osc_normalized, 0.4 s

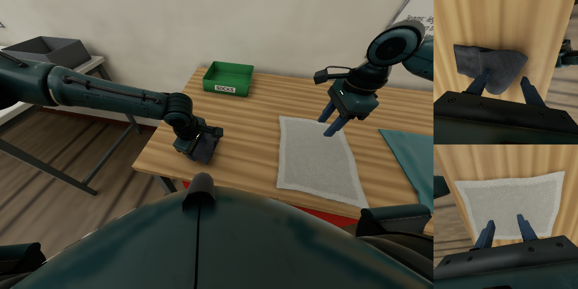R 384 -357 972, 1 0 -100, 98 -22 1, 48. L 410 34 863, 20 -11 -97, -84 49 -22, 68. Base. Head -5 52. Camera 104 -6 1276, 61 -5 -79, -9 -100 0

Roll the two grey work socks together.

[0.000, 0.000, 0.000, 0.000, 0.000, 0.000, 0.12, 0.023, -0.010, -0.132, -0.031, -0.038, -0.008, 0.14, 0.000, 0.000, 0.000, 0.000, 0.000]
